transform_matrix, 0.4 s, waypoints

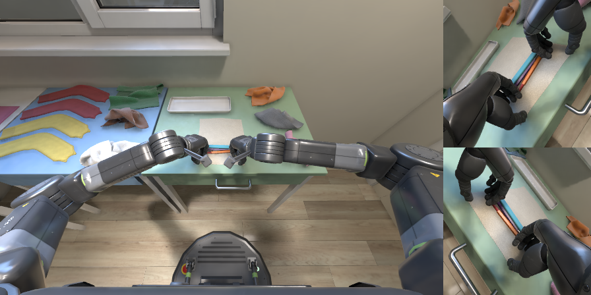R 441 -60 775, 0 1 -100, 91 42 0, 26, tips 15 26 124, 21 67 125, 4 67 125, -12 69 121, -27 70 109. L 446 82 775, 1 0 -100, -91 42 0, 26, tips 15 -26 125, 21 -67 125, 4 -67 125, -13 -68 121, -28 -70 109. Base. Head 0 48. Camera 129 0 1290, 58 0 -82, 0 -100 0
right matrix: -0.421 0.907 0.002 0.441 0.907 0.421 0.005 -0.060 0.004 0.004 -1.000 0.775; gripper: 0.026; thumb: 0.015 0.026 0.124; index: 0.021 0.067 0.125; middle: 0.004 0.067 0.125; ring: -0.012 0.069 0.121; little: -0.027 0.070 0.109
left matrix: -0.420 -0.907 0.005 0.446 -0.907 0.420 0.001 0.082 -0.004 -0.004 -1.000 0.775; gripper: 0.026; thumb: 0.015 -0.026 0.125; index: 0.021 -0.067 0.125; middle: 0.004 -0.067 0.125; ring: -0.013 -0.068 0.121; little: -0.028 -0.070 0.109
base: 0.000 0.000 0.000
head: 0.001 0.837

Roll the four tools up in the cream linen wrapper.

right matrix: -0.421 0.907 0.000 0.440 0.907 0.421 0.005 -0.060 0.005 0.002 -1.000 0.771; thumb: 0.016 0.027 0.124; middle: 0.004 0.067 0.126; little: -0.027 0.071 0.109
left matrix: -0.420 -0.907 0.004 0.445 -0.907 0.420 0.002 0.082 -0.004 -0.003 -1.000 0.771; gripper: 0.027; index: 0.021 -0.068 0.126; little: -0.027 -0.071 0.109
head: 0.003 0.837
